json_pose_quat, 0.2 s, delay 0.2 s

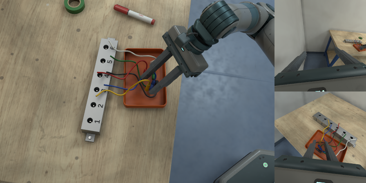R 290 -595 49, 62 -11 -77, -18 -98 0, 38. L 540 4 234, 50 -71 -50, -69 -67 27, 128. Camera 574 -310 947, -25 -29 -92, -81 59 3
{"right": {"position": [0.290, -0.595, 0.049], "rotation": [0.029, 0.938, -0.084, 0.335], "gripper": 0.038}, "left": {"position": [0.540, 0.004, 0.234], "rotation": [0.300, 0.821, -0.273, 0.402], "gripper": 0.128}}

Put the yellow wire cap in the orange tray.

{"right": {"position": [0.280, -0.593, 0.052], "rotation": [0.028, 0.940, -0.084, 0.331], "gripper": 0.040}, "left": {"position": [0.540, 0.004, 0.233], "rotation": [0.300, 0.821, -0.272, 0.403]}}
